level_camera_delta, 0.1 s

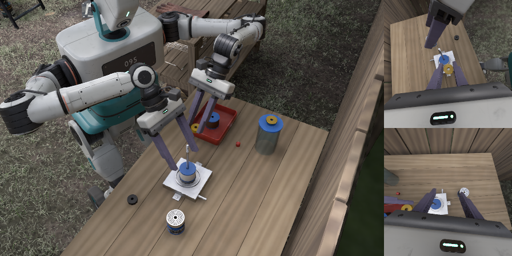R -23 810 619, 40 84 -36, -66 0 -75, 76. L 10 821 744, -35 82 -46, -80 0 60, 31. Base. Camera 1819, 0 74 67, 100 0 0

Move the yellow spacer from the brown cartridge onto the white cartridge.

R494533471511500513500 L485481458499499500497 B500500500
